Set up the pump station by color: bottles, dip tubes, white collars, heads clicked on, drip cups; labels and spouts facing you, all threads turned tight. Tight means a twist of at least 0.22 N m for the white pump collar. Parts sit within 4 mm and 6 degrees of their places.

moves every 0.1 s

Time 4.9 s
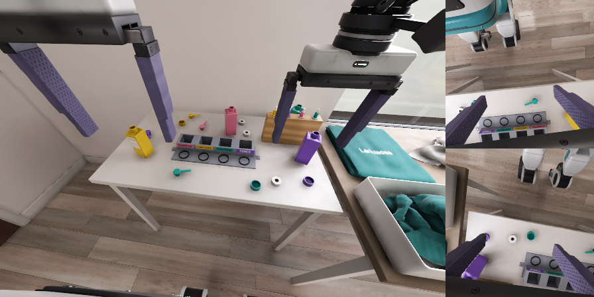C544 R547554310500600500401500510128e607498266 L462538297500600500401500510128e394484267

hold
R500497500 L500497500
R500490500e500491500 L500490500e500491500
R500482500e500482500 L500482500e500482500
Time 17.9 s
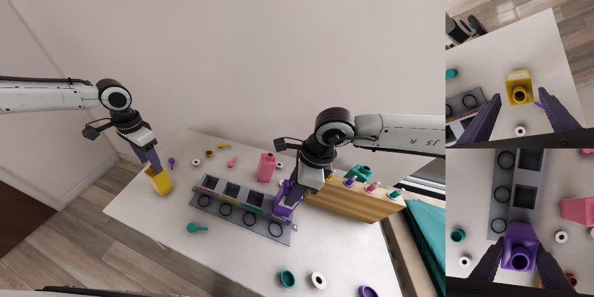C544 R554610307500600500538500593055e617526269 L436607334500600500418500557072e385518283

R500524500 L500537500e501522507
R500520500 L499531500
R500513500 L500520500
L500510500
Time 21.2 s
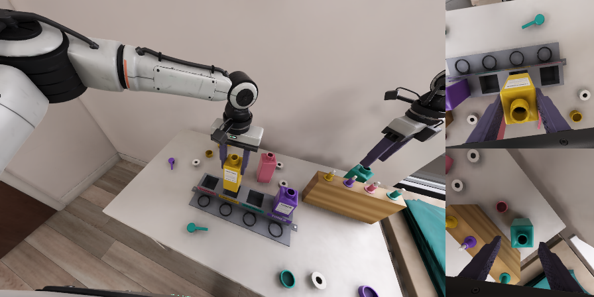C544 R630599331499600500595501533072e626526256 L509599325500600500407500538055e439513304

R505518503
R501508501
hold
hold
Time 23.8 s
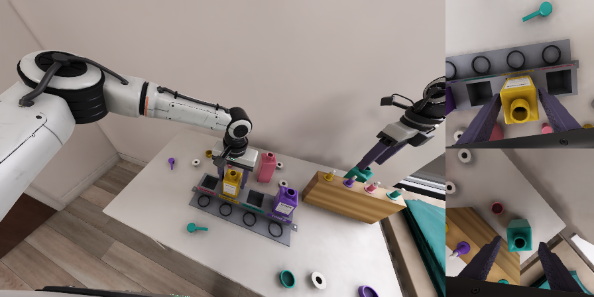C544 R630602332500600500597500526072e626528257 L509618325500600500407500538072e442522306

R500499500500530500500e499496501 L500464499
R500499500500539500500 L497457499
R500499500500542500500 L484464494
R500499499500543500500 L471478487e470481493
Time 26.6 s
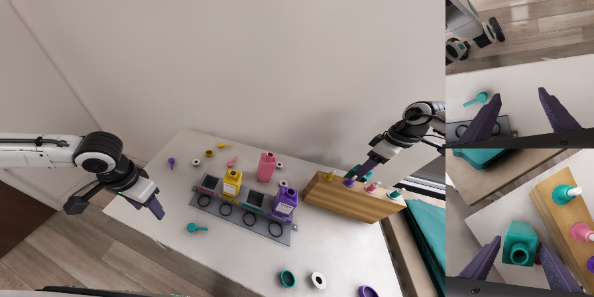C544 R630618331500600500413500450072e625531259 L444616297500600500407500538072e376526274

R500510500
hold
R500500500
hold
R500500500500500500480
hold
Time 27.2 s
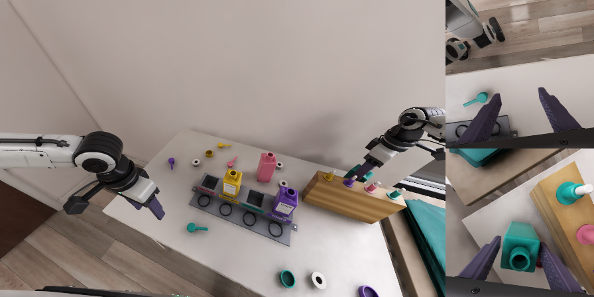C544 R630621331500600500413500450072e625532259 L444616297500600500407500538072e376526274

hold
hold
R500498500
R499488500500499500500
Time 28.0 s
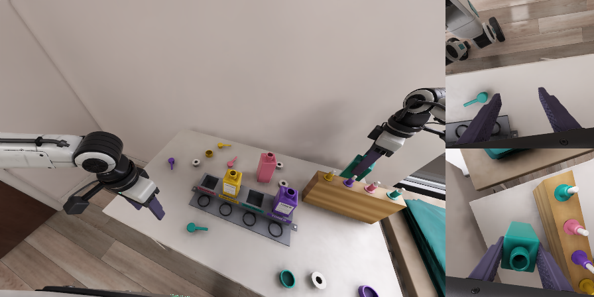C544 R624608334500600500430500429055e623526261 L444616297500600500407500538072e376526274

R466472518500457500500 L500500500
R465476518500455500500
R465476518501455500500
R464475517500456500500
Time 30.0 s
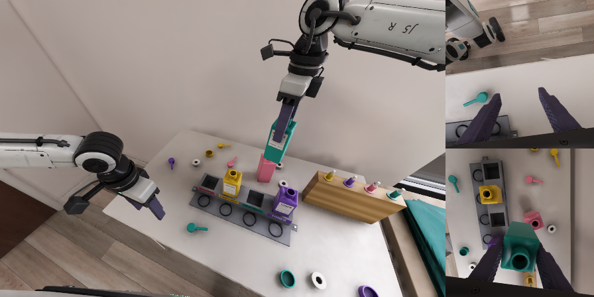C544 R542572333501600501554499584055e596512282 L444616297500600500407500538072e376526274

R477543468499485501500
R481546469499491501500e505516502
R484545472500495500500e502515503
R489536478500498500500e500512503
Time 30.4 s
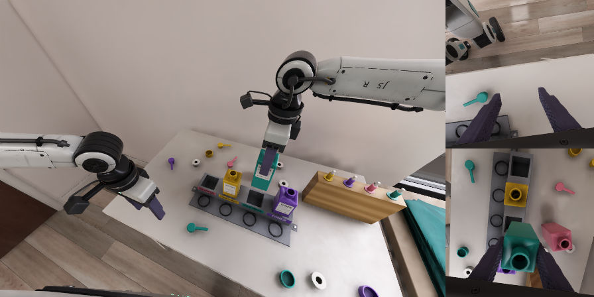C544 R533592320500600501539499592055e598519283 L444616297500600500407500538072e376526274

R494524485499499500500
R497511493
R499503497
hold
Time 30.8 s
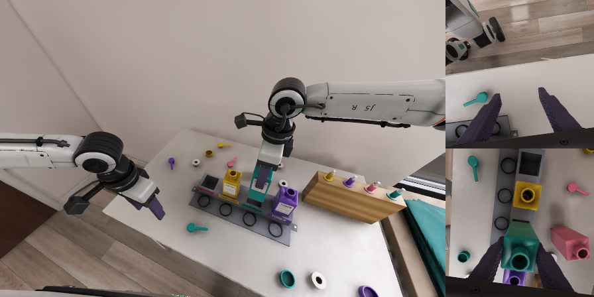C544 R531599316500600500538500593055e598522284 L444616297500600500407500538072e376526274

hold
R501508501
R501518502
R501520501
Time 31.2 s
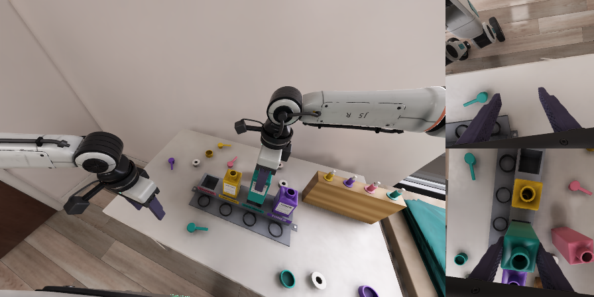C544 R531604316500600500538500593055e598524284 L444616297500600500407500538072e376526274

R500516500
R500513500
R500512500
R500518500
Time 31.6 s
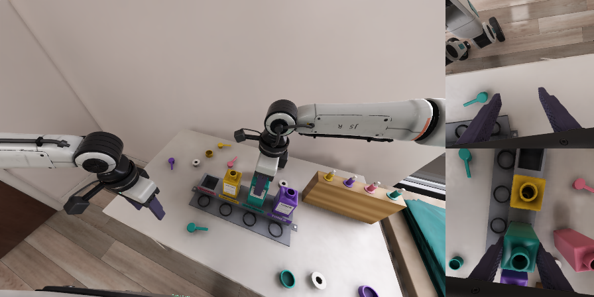C544 R531611316500600500538500593055e598528285 L444616297500600500407500538072e376526274

R500524500
R500520499
R500512499
R500505500
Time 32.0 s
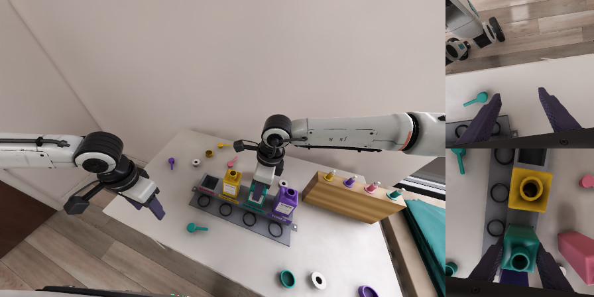C544 R531620316500600500538500593055e597532286 L444616297500600500407500538072e376526274

hold
hold
R500500500500500500517
hold
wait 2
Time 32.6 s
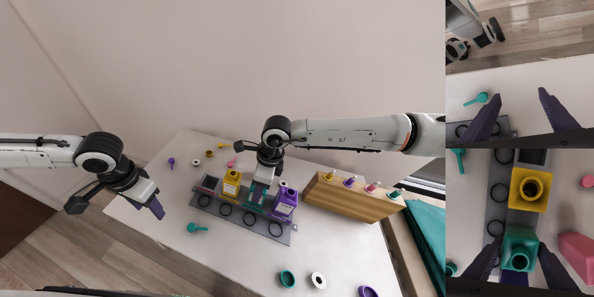C544 R531620316500600500538500593072e597533286 L444616297500600500407500538072e376526274

hold
hold
R500487500
R500473500
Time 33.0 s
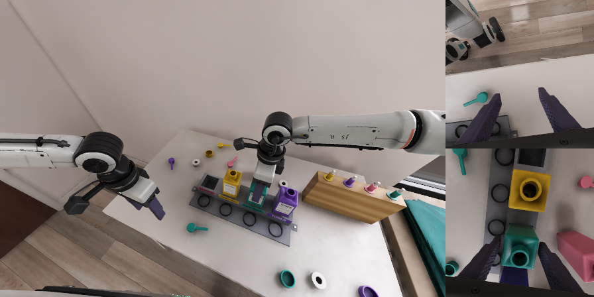C544 R531616316500600500538500593072e597531285 L444616297500600500407500538072e376526274

R500459500500501500500
R501451501500505500500e502473495
R503458507500517500500
R506471512500530500500
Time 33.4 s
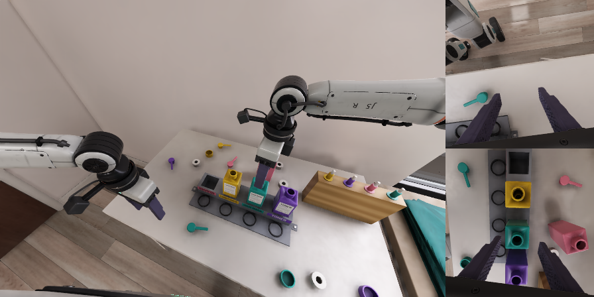C544 R532599318500600500549500587072e598522284 L444616297500600500407500538072e376526274

R507486516500539500500
R508497517500543500500
R508502517500544500500
R509503518500544500500
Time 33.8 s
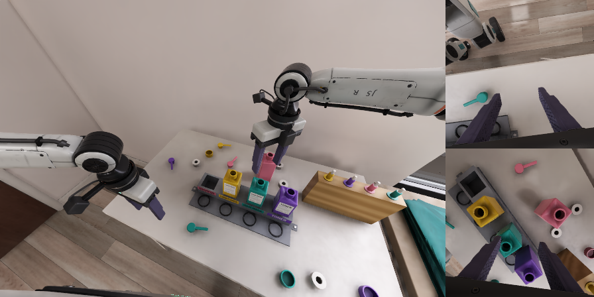C544 R536595326500600500594500533072e598520284 L444616297500600500407500538072e376526274

R509504518500544500500e497497501
R508504517500545500500
R508503517500545500500
R508503517500544500500
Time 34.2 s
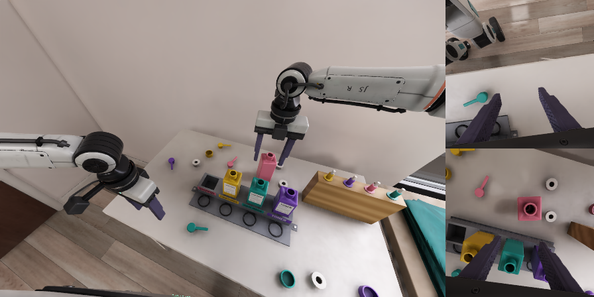C544 R540597334500600499594500465072e596519284 L444616297500600500407500538072e376526274

R508503517501544500500
R508503517501544499500
R508504517500544499500
R508504517500544500500
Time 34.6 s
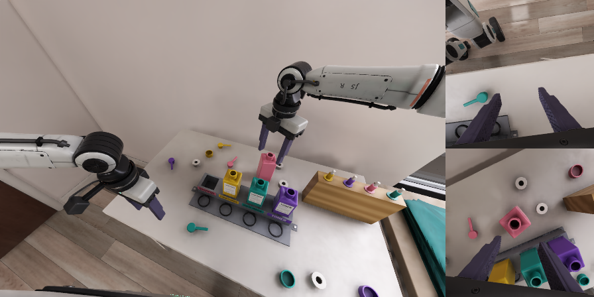C544 R543599341500600500551500414072e593520286 L444616297500600500407500538072e376526274

R508503517500544500500
R508504516500542500500e492498503
R506507513501532500500
R504508509501521500500
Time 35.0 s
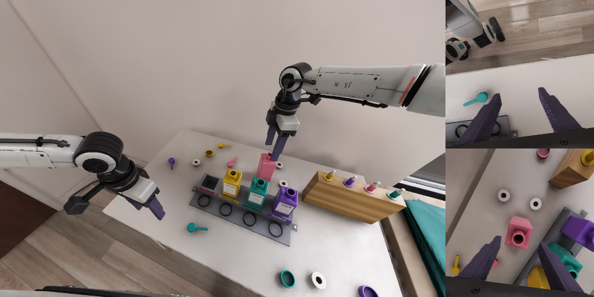C544 R546601348500600500497500400072e590520287 L444616297500600500407500538072e376526274

R502505504500511500500
hold
hold
hold
hold
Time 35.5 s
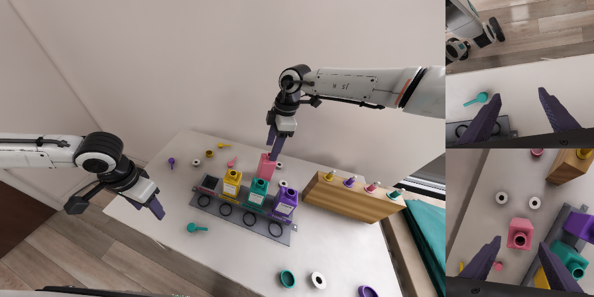C544 R547602348500600500491500400072e590521288 L444616297500600500407500538072e376526274

R501511499
R502524499
R502534500
R500537500
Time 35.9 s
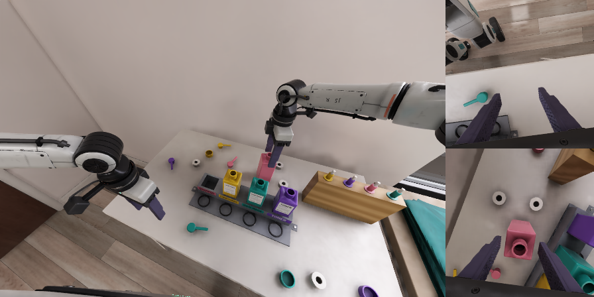C544 R547613348500600500491500400072e590525289 L444616297500600500407500538072e376526274

R499531500
R500521500
R500511500
hold
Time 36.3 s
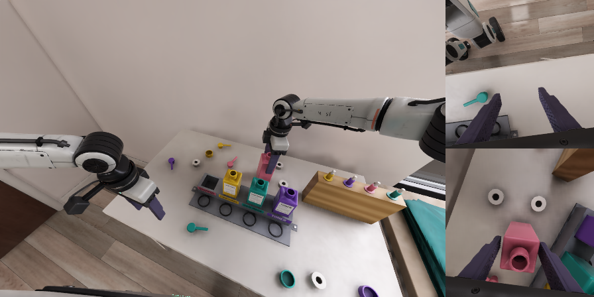C544 R547621348500600500491500400072e589531290 L444616297500600500407500538072e376526274

hold
hold
R500499500500500500480
hold
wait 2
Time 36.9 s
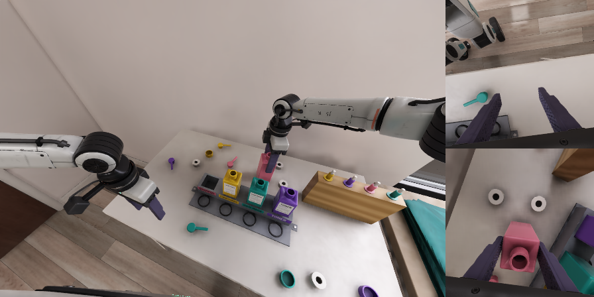C544 R547621348500600500491500400063e589531290 L444616297500600500407500538072e376526274

hold
hold
R500493500
R500481500500499500496
R499464501500498500500
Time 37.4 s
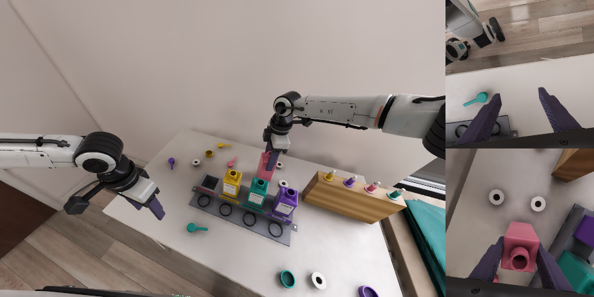C544 R547618348500600500492500400055e589529289 L444616297500600500407500538072e376526274

R497448501500496500500
R493440501500490500500
R488441502500481500500
R482449504500472500500
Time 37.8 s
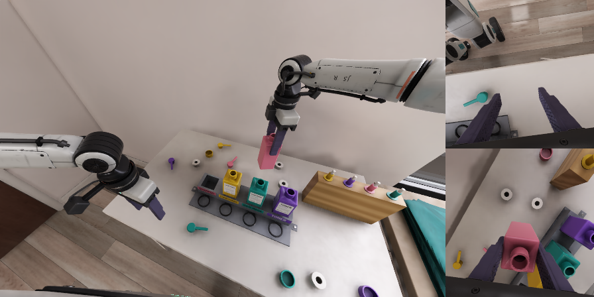C544 R544594348500600500509500400055e588518288 L444616297500600500407500538072e376526274

R476462505501463500500
R473477505501457500500
R473490506500456500500
R473501506500456500500
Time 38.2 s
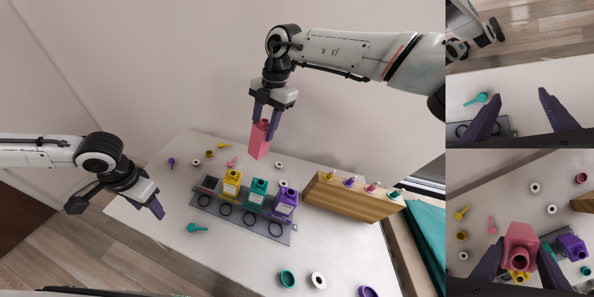C544 R533582351500600499565499424055e578516291 L444616297500600500407500538072e376526274

R473507506501456500500
R473509505501455500500
R472510505500455500500
R472510505500456500500
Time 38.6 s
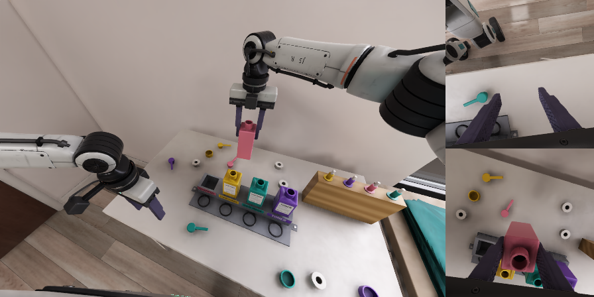C544 R521587353500600500599499483055e566520294 L444616297500600500407500538072e376526274

R472510505500456501500
R472510503500455501500
R471511500501455500500
R468512494501456500500
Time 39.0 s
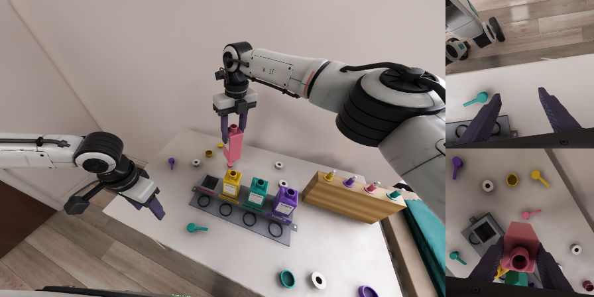C544 R508592355500600500587500549055e553525295 L444616297500600500407500538072e376526274

R464512485500456500500
R464511473500461500500
R465510462500470500500
R472507461500481501500
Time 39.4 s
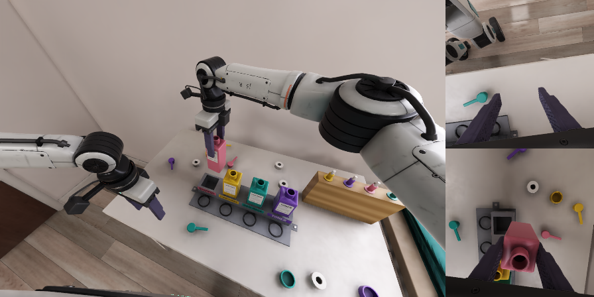C544 R492598343501600501545499589055e549527294 L444616297500600500407500538072e376526274

R482504468499491501500e505494500
R492501480e503495500
R497499492
R500499498
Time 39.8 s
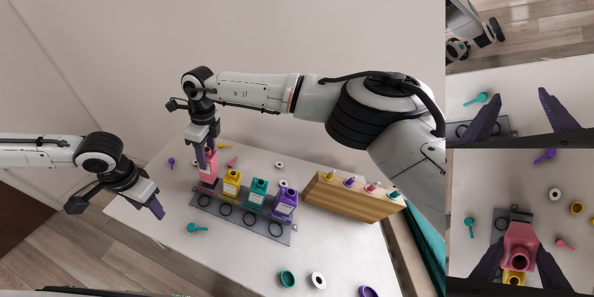C544 R487599334500600500538500593055e551526294 L444616297500600500407500538072e376526274

hold
hold
R501509501
R501519502
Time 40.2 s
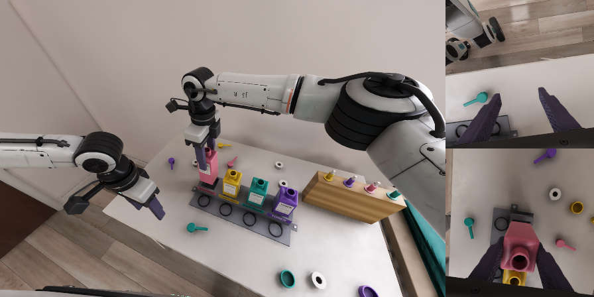C544 R487601334500600500538500592055e551527295 L444616297500600500407500538072e376526274

R501520501
R500515500
R500513499
R500513500
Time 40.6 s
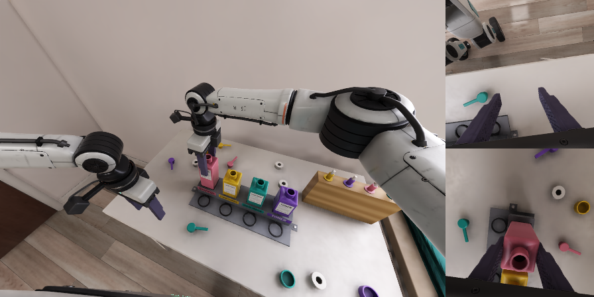C544 R487609334500600500538500592055e551531295 L444616297500600500407500538072e376526274

R500518500
R500523500
R500520500
R500513500
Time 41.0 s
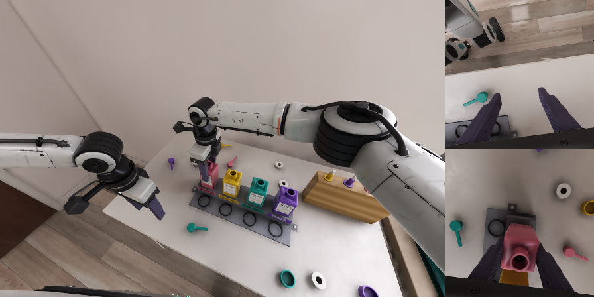C544 R487618334500600500538500592055e550536295 L444616297500600500407500538072e376526274

R500505500
R500501499
hold
hold
R500502500500500500517
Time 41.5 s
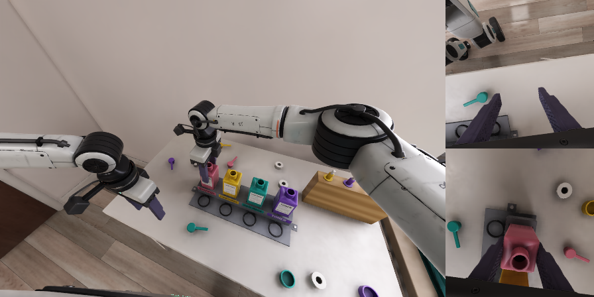C544 R487620334500600500538500592055e550537295 L444616297500600500407500538072e376526274

hold
hold
hold
hold
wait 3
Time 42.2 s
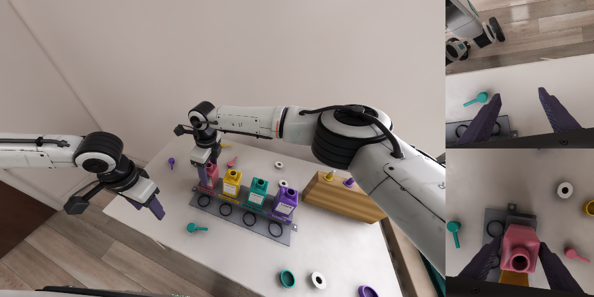C544 R487620334500600500538500592072e550537295 L444616297500600500407500538072e376526274

R500488500
R500474500
R500461499
R504455499500500500497
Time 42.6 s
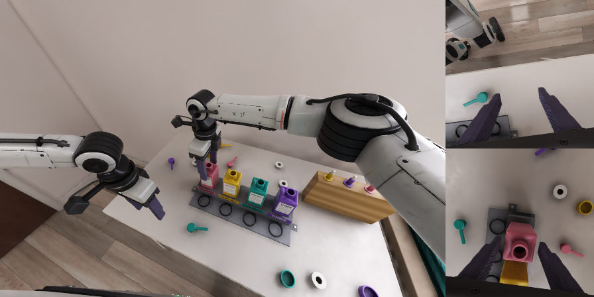C544 R487610334500600500538500592072e551532295 L444616297500600500407500538072e376526274

R520461498
R537472496
R549484494499500500495
R555492493499500500490
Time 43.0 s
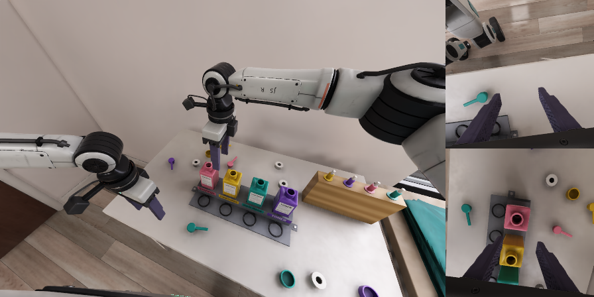C544 R502596333500600501538499592064e567523294 L444616297500600500407500538072e376526274

R557496493
R557497493499500499495
R557497493e546495483
R557497493499500499495e545495479
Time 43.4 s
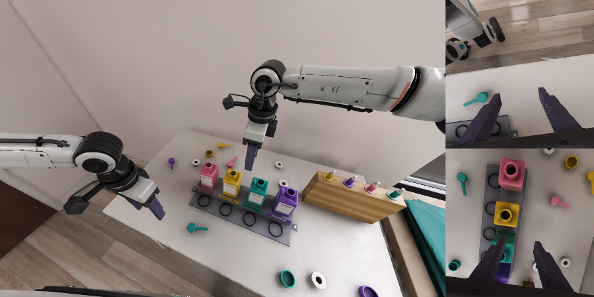C544 R527595330500600501538499592054e590521288 L444616297500600500407500538072e376526274

R557497493
R557497493499500500495
R557497493
R557497493500500499495
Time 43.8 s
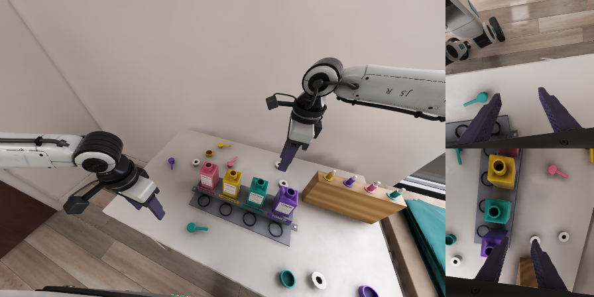C544 R553593326499600500538500592044e609522276 L444616297500600500407500538072e376526274

R557497493
R556497494500500499495e528500469
R556497494
R553498494499500500500
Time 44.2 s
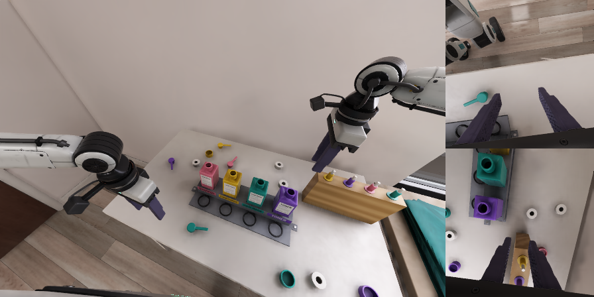C544 R578592323500600501538499593034e622523262 L444616297500600500407500538072e376526274

R541501495
R526504497
R512504499
hold
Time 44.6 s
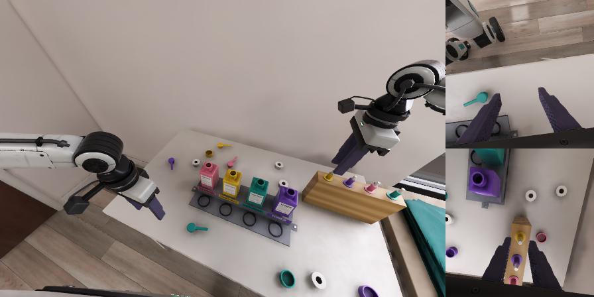C544 R591593322499600500538500593034e627525255 L444616297500600500407500538072e376526274

hold
R500500500
R500501500
R500507500
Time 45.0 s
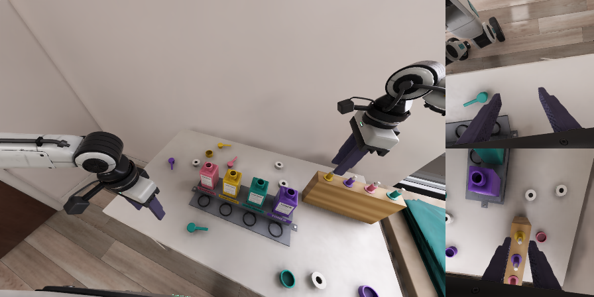C544 R591593322500600500538500593034e627525255 L444616297500600500407500538072e376526274

R500515500
R500522500
R500525500
R500521500
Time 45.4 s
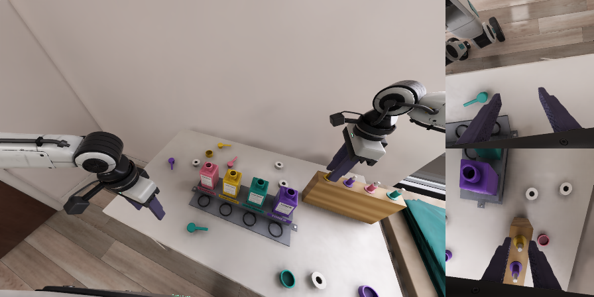C544 R591603322500600500538500593034e627528256 L444616297500600500407500538072e376526274

R500514500
R500507500
hold
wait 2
R500499500500500500477
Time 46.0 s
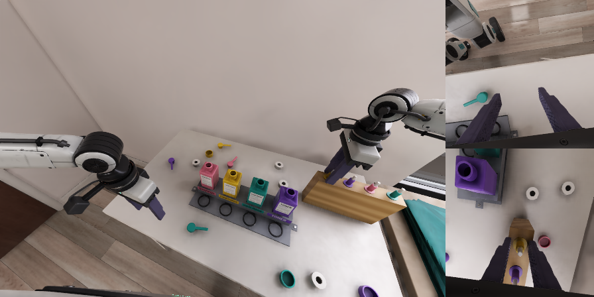C544 R591606322500600500538500593034e627530256 L444616297500600500407500538072e376526274

hold
hold
hold
hold
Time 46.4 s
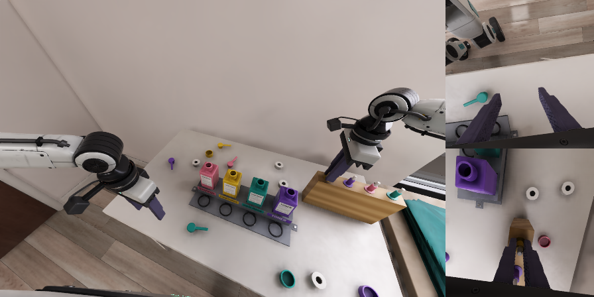C544 R591606322500600500538500593014e627530256 L444616297500600500407500538072e376526274

hold
R500494500
R500482500500500500496
R500467500e499486499
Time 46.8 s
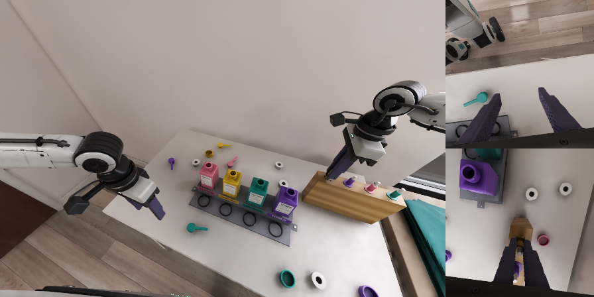C544 R591600322500600500538500593014e627529256 L444616297500600500407500538072e376526274

R500452500
R500444500
R500443500
R498445500
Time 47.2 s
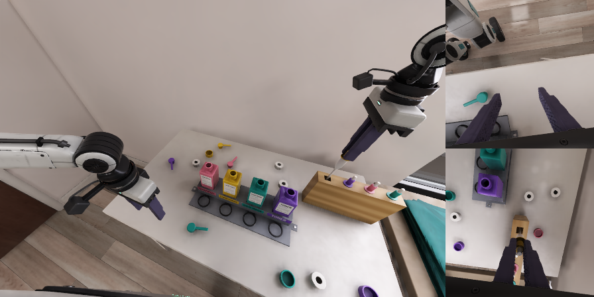C544 R591576322499600500538500593014e626521255 L444616297500600500407500538072e376526274

R496449500
R485459501e488479509
R466473502
R450486502
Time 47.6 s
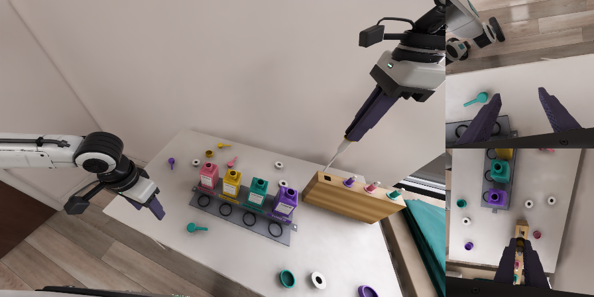C544 R580560322500600500538500592014e620512260 L444616297500600500407500538072e376526274

R444497502
R442502502
R442503503e472490524
R442502503e469489523
